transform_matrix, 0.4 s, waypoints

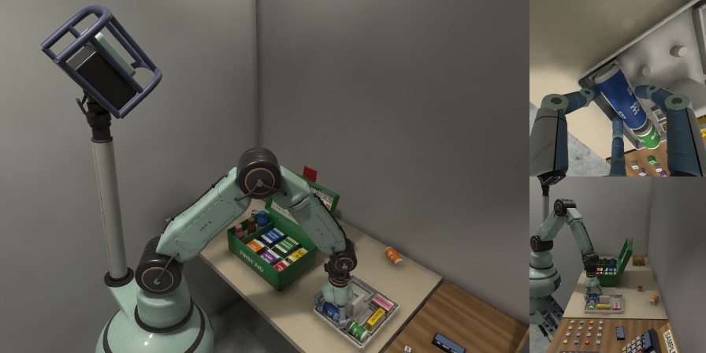R 362 -306 29, -1 0 -100, 48 -88 0, 57, tips 0 -36 146, 32 18 146, -32 19 147. Base. Camera -263 -696 962, 57 64 -51, 75 -67 -1
matrix: 0.878 0.479 -0.006 0.362 0.479 -0.878 0.001 -0.306 -0.005 -0.003 -1.000 0.029; gripper: 0.057; thumb: 0.000 -0.036 0.146; index: 0.032 0.018 0.146; middle: -0.032 0.019 0.147
base: 0.000 0.000 0.000

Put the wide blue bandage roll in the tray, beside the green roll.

matrix: 0.878 0.479 -0.005 0.362 0.479 -0.878 0.002 -0.306 -0.004 -0.004 -1.000 0.079; gripper: 0.084; thumb: 0.000 -0.054 0.146; index: 0.047 0.027 0.146; middle: -0.048 0.028 0.147
